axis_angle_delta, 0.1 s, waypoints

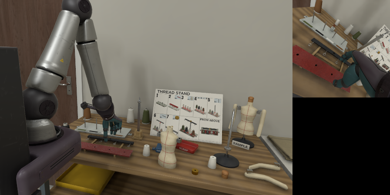R 386 -94 89, 0 2 -100, 100 1 0, 71, tips 15 4 124, 24 90 125, 7 90 125, -10 40 66, -22 39 60. Base. Camera -409 -461 507, 94 23 -24, 24 -97 5

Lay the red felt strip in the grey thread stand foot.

position: -0.9 0.0 -3.7; rotation: -0.91 -0.17 -0.38 1.0; gripper: 7.1; thumb: 0.0 0.0 0.0; index: 0.0 0.0 0.0; middle: -0.1 0.1 0.0; ring: 0.0 0.0 0.0; little: 0.1 0.0 0.1
base: 0.0 0.0 0.0
